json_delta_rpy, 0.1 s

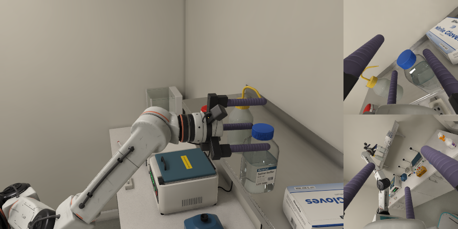R 541 -337 1446, 61 79 -7, 75 -61 -26, 116. L 818 454 1685, 78 63 -4, 53 -68 -50, 100. Camera 983 -189 2014, -48 77 -43, 85 52 -2

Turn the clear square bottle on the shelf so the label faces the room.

{"left": {"position": {"x": 4.2, "y": 3.6, "z": 0.2}, "rotation": {"roll": 0.0, "pitch": 0.1, "yaw": 0.9}}}
